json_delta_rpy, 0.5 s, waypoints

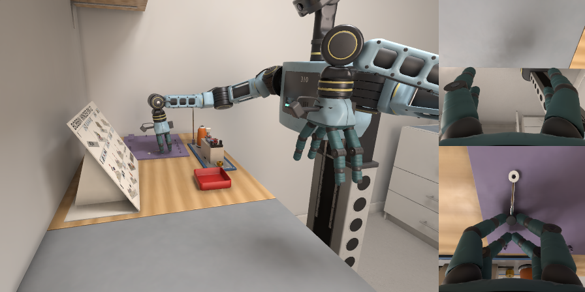R 508 -431 28, -14 -1 -99, 3 -100 0, 12, tips 19 -14 131, 19 14 131, -19 6 130, -19 -7 131. L 285 360 219, 0 0 -100, 0 -100 0, 112, tips 19 66 131, 19 -66 131, -19 -66 131, -19 66 131. Base. Camera 641 776 406, -30 -91 -29, -95 30 2

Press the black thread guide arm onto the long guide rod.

{"right": {"position": {"x": -1.3, "y": -0.7, "z": 77.3}, "rotation": {"roll": 0.2, "pitch": -1.8, "yaw": -34.8}, "grip": 0.00, "thumb": {"thumb_x": 0.0, "thumb_y": 4.2, "thumb_z": -1.4}, "index": {"index_x": 0.0, "index_y": -6.6, "index_z": -2.2}, "middle": {"middle_x": 0.0, "middle_y": -5.5, "middle_z": -2.8}, "ring": {"ring_x": 0.0, "ring_y": 5.8, "ring_z": -2.4}}, "left": {"position": {"x": -0.1, "y": 0.0, "z": 0.0}}, "base": {"forward": 0.0, "left": -0.2, "turn_left": 0.0}}
